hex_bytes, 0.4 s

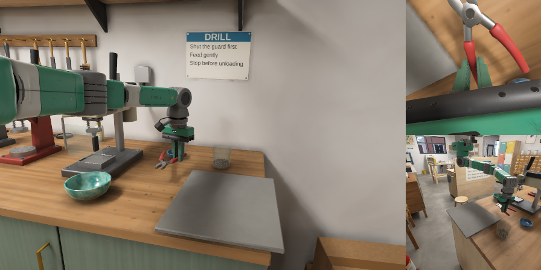R -84 317 828, 0 100 0, -88 0 48, 13. Camera 1239, 1 26 96, 100 -3 0

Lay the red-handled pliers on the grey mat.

83C679806800800800FFF
